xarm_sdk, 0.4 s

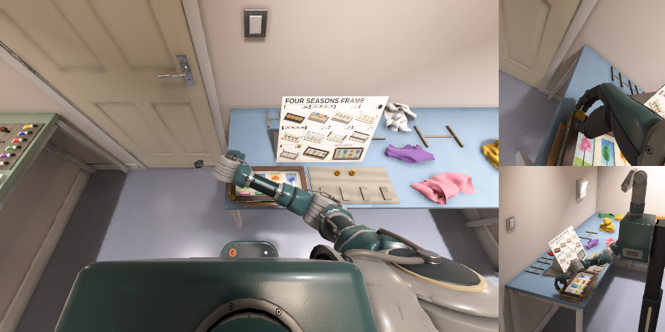R 463 75 835, 1 0 -100, 99 -12 1, 20, tips 14 30 124, 24 63 125, 6 67 126, -10 43 56, -22 42 51. Base. Head 0 62. Camera 117 -1 1495, 47 0 -88, 0 -100 0
arm.set_servo_cartesian([462.6, 74.8, 834.6, 179.4, -0.2, 83.3])
arm.set_gripper_position(177)
arm.move_thumb(14.1, 30.1, 123.9)
arm.move_index(23.9, 63.2, 124.6)
arm.move_middle(5.6, 66.9, 125.7)
arm.move_ring(-10.1, 42.9, 56.0)
arm.move_little(-21.8, 41.7, 50.8)
base.move(0.0, 0.0, 0.0)
head.move(0.0, 61.9)

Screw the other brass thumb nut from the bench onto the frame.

arm.set_servo_cartesian([459.6, 72.4, 834.0, 179.4, -0.1, 126.2])
arm.set_gripper_position(243)
arm.move_thumb(15.0, 25.4, 123.9)
arm.move_index(24.0, 67.5, 124.6)
arm.move_middle(5.6, 69.2, 124.9)
arm.move_ring(-10.1, 42.4, 59.5)
arm.move_little(-21.3, 40.2, 53.8)
base.move(0.1, 0.0, 0.0)
